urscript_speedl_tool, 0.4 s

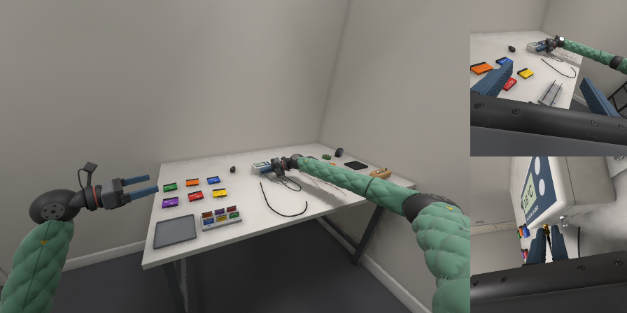R 169 488 853, -86 44 24, 48 86 15, 10. L -283 296 440, 77 8 63, 64 -14 -76, 110. Camera 523, 0 41 91, 100 0 0

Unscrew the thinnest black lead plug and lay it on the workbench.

speedl(in_tool([-0.002, -0.001, 0.001, 0.01, 0.00, 0.01]), a=5) # right
rq_move(254) # right
speedl(in_tool([0.000, -0.001, -0.002, 0.00, 0.00, 0.00]), a=5) # left
rq_move(0) # left
